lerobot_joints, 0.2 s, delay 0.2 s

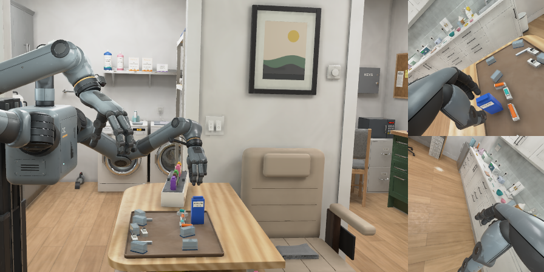R joints 93 145 -69 121 -81 81 -147, 349 -453 1260, 0 1 -100, 83 -56 0, 96, tips 17 -13 122, 29 106 123, 6 107 125, -18 107 121. L joints 35 43 -15 104 80 -88 -31, 572 164 1030, -1 -4 -100, -30 95 -3, 34, tips 16 -21 123, 26 -72 125, 6 -72 125, -13 -40 66. Torso joints 697. Base. Camera 520 -1507 1424, 5 99 -13, 100 -5 3
{"right_j1.pos": 93.5, "right_j2.pos": 145.2, "right_j3.pos": -69.1, "right_j4.pos": 121.0, "right_j5.pos": -81.0, "right_j6.pos": 80.8, "right_j7.pos": -147.0, "right_grip.pos": 100, "right_thumb_x.pos": 16.9, "right_thumb_y.pos": -12.7, "right_thumb_z.pos": 121.9, "right_index_x.pos": 29.1, "right_index_y.pos": 106.0, "right_index_z.pos": 123.5, "right_middle_x.pos": 5.6, "right_middle_y.pos": 107.0, "right_middle_z.pos": 124.6, "right_ring_x.pos": -18.0, "right_ring_y.pos": 106.8, "right_ring_z.pos": 121.1, "left_j1.pos": 34.6, "left_j2.pos": 42.9, "left_j3.pos": -15.4, "left_j4.pos": 104.4, "left_j5.pos": 80.1, "left_j6.pos": -87.7, "left_j7.pos": -30.7, "left_grip.pos": 36, "left_thumb_x.pos": 16.4, "left_thumb_y.pos": -21.4, "left_thumb_z.pos": 123.5, "left_index_x.pos": 25.8, "left_index_y.pos": -71.9, "left_index_z.pos": 124.8, "left_middle_x.pos": 5.6, "left_middle_y.pos": -72.4, "left_middle_z.pos": 125.0, "left_ring_x.pos": -13.1, "left_ring_y.pos": -40.0, "left_ring_z.pos": 66.3, "t1.pos": 697.0, "forward.pos": 0.0, "left.pos": 0.0, "turn_left.pos": 0.0}

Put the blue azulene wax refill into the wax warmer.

{"right_j1.pos": 93.5, "right_j2.pos": 145.2, "right_j3.pos": -69.1, "right_j4.pos": 121.1, "right_j5.pos": -80.9, "right_j6.pos": 80.9, "right_j7.pos": -146.9, "right_grip.pos": 100, "right_thumb_x.pos": 16.8, "right_thumb_y.pos": -12.7, "right_thumb_z.pos": 121.9, "right_index_x.pos": 29.1, "right_index_y.pos": 105.9, "right_index_z.pos": 123.5, "right_middle_x.pos": 5.6, "right_middle_y.pos": 107.0, "right_middle_z.pos": 124.6, "right_ring_x.pos": -18.0, "right_ring_y.pos": 106.8, "right_ring_z.pos": 121.1, "left_j1.pos": 39.7, "left_j2.pos": 37.8, "left_j3.pos": -21.2, "left_j4.pos": 95.6, "left_j5.pos": 81.3, "left_j6.pos": -87.9, "left_j7.pos": -41.4, "left_grip.pos": 36, "left_thumb_x.pos": 16.5, "left_thumb_y.pos": -21.5, "left_thumb_z.pos": 123.5, "left_index_x.pos": 26.3, "left_index_y.pos": -71.6, "left_index_z.pos": 124.8, "left_middle_x.pos": 5.6, "left_middle_y.pos": -72.1, "left_middle_z.pos": 125.0, "left_ring_x.pos": -13.2, "left_ring_y.pos": -40.0, "left_ring_z.pos": 66.4, "t1.pos": 697.1, "forward.pos": -0.1, "left.pos": 0.0, "turn_left.pos": 0.0}
